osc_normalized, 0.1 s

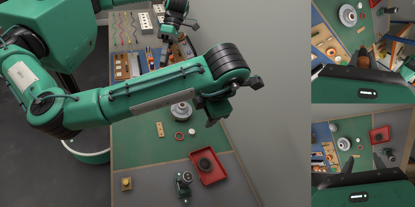R 755 -250 1072, 1 18 -98, 55 -82 -14, 60. L 563 -23 1056, 0 -63 -78, -8 -77 63, 29. Base. Camera 709 -579 1497, -19 59 -78, 95 32 0

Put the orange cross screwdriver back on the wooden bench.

[-0.130, 0.092, 0.019, 0.106, -0.043, 0.150, -0.10, -0.008, -0.005, -0.012, -0.014, 0.007, 0.005, 1.00, 0.000, 0.000, 0.000]
